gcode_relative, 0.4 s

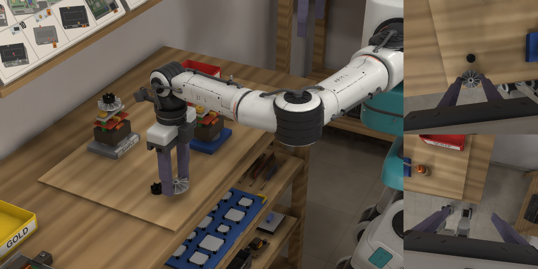R 355 -153 205, 0 0 -100, 0 -100 0, 128. L 432 485 60, -1 0 -100, -4 -100 0, 57. Base. Camera -199 1517 955, 40 -74 -54, -89 -46 -3

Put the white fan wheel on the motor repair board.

T2 G91 G1 X-0.3 Y0.4 Z-22.8 A-0.1 B-0.3 C0.0 S74.8
